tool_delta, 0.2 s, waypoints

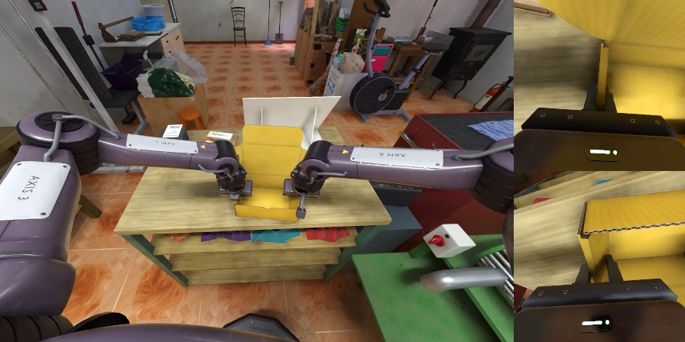R 146 553 410, 4 91 41, -99 -1 10, 26. L -67 578 432, 4 92 39, 99 0 -10, 9. Base. Head 9 46. Camera 604, 0 72 69, 100 0 0

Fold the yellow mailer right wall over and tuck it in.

R501503505501501500505 L497500507500504501491
